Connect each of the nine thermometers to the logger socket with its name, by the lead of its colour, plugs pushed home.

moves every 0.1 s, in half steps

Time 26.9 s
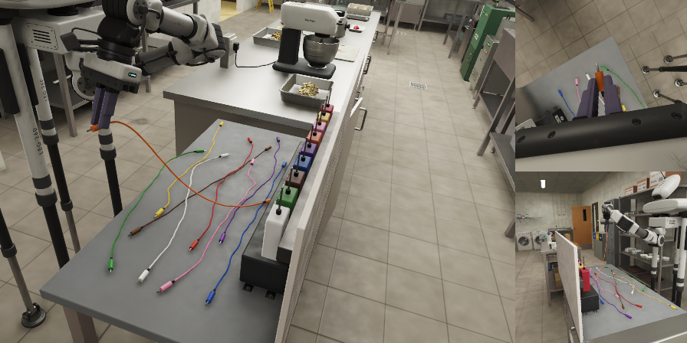C533 R430587419477591466417500556010e474567518

R500498500
hold
R500500500
hold
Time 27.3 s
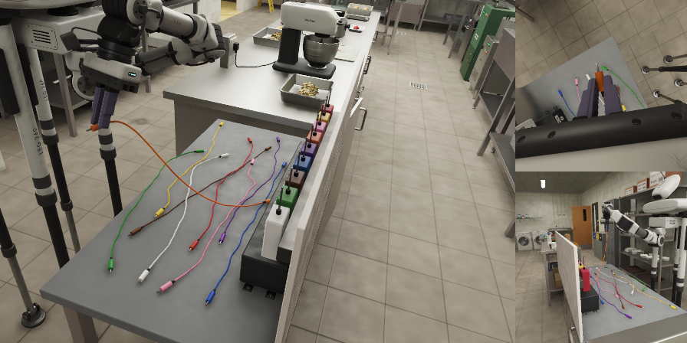C533 R430586419477591466417500556010e474567518

hold
hold
hold
hold
hold
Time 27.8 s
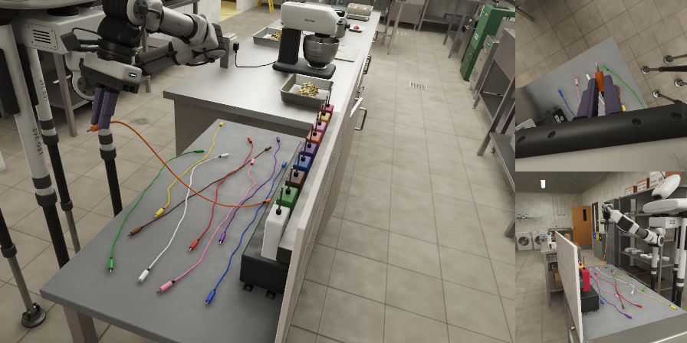C533 R430587419477591466417500556010e474567518

R496486506
R492470515
R486446536e498496507
R486430553e501502508
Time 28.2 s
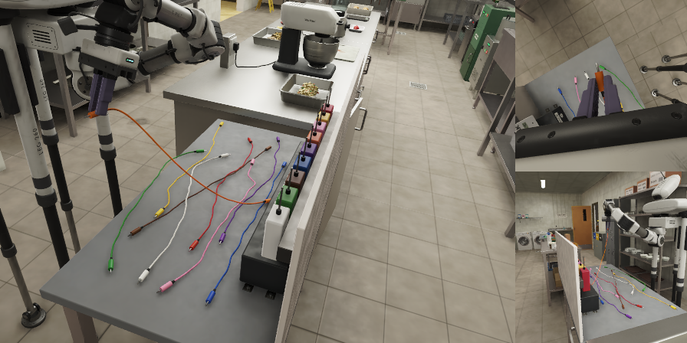C533 R428579424477591466417500556010e473566519

R491422570500498500500e499496523
R497424581502496499500
R505434587502492499500
R514448590500484500500
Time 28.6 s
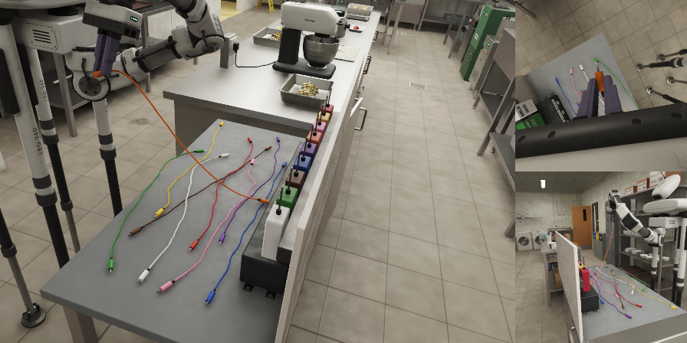C533 R428565440479591465415500553010e472564526

R529472589501476502500
R542494590501472502500e485506602
R551518586503468501500e481518611
R555532585502466499500e481532609
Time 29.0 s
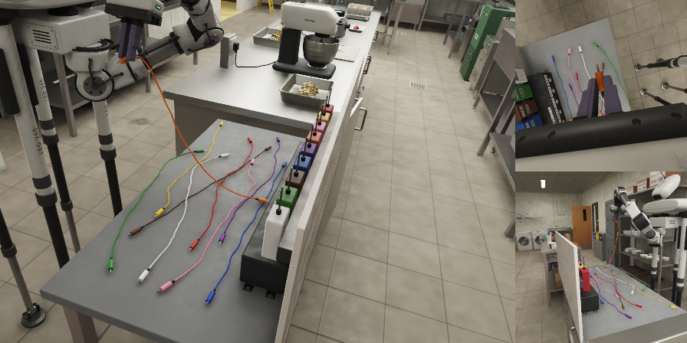C533 R437565457486591462406500534010e469565546

R558544582500464500500
R561550577500464500500
R559556573500464500500
R559560571502464499500e457542596
